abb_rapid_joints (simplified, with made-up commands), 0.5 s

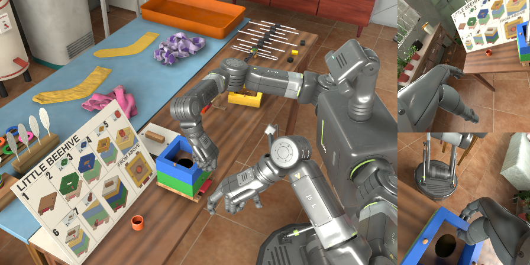R joints 106 16 -83 74 114 -98 -84, 506 -41 127, 23 -17 -96, -79 55 -29, 21, tips 15 29 124, 23 64 125, 7 65 125, -10 42 56, -22 41 51. L joints 122 61 -72 119 86 -98 57, 445 244 266, 0 0 -100, -100 0 0, 96, tips 15 11 123, 24 -102 125, 6 -105 125, -10 -40 66, -21 -39 60. Torso joints 181. Base. Camera 586 841 1050, -6 -74 -67, -100 8 0
T_ROB_R: MoveAbsJ [106.3,16.5,-83.4,73.9,114.4,-98.2,-83.7], v10, fine, tool0;
T_ROB_R: g_MoveTo 20.9;
T_ROB_R: Set_thumb [14.9,28.6,124.2];
T_ROB_R: Set_index [23.0,64.4,125.1];
T_ROB_R: Set_middle [7.0,64.5,125.1];
T_ROB_R: Set_ring [-9.6,41.8,56.4];
T_ROB_R: Set_little [-22.0,41.4,50.8];
T_ROB_L: MoveAbsJ [121.6,60.8,-72.3,119.4,86.0,-97.6,57.3], v10, fine, tool0;
T_ROB_L: g_MoveTo 96.0;
T_ROB_L: Set_thumb [15.2,10.9,123.4];
T_ROB_L: Set_index [23.6,-101.7,125.1];
T_ROB_L: Set_middle [5.9,-104.6,125.3];
T_ROB_L: Set_ring [-9.9,-40.2,66.4];
T_ROB_L: Set_little [-21.4,-38.6,59.9];
Set_torso [180.8];
Set_base [0.0,0.0,0.0];

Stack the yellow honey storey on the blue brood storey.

T_ROB_R: MoveAbsJ [112.0,24.1,-80.7,80.6,119.1,-101.3,-75.1], v150, fine, tool0;
T_ROB_R: g_MoveTo 34.5;
T_ROB_R: Set_thumb [14.8,21.5,124.2];
T_ROB_R: Set_index [23.2,71.6,125.1];
T_ROB_R: Set_middle [6.9,71.2,125.1];
T_ROB_R: Set_ring [-9.6,39.6,63.3];
T_ROB_R: Set_little [-21.0,39.4,57.2];
T_ROB_L: MoveAbsJ [113.6,54.5,-75.3,112.1,79.3,-87.1,49.4], v200, fine, tool0;
T_ROB_L: g_MoveTo 55.9;
T_ROB_L: Set_thumb [15.3,-10.6,124.3];
T_ROB_L: Set_index [23.7,-82.1,125.6];
T_ROB_L: Set_middle [5.9,-81.9,125.3];
T_ROB_L: Set_ring [-10.1,-40.4,66.9];
T_ROB_L: Set_little [-21.2,-38.6,59.8];
Set_base [-0.1,-0.1,0.0];
